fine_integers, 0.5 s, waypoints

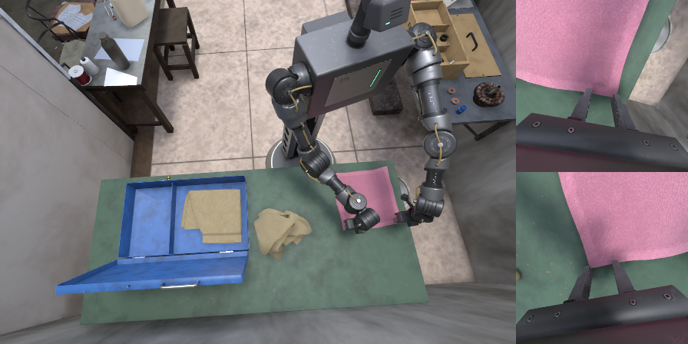R 573 -74 46, -1 0 -100, 22 98 0, 37. L 626 159 48, -1 0 -100, 22 97 0, 36. Base. Camera 594 -524 1333, -32 9 -94, 35 94 -3
57333,-7357,4596,-3501,-31169,39,3667,62585,15887,4782,-3545,-31147,-23,3587,0,0,0

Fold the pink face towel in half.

57374,-7292,1592,-3484,-31195,35,3667,62745,15827,1620,-3550,-31213,-53,3587,-18,0,6
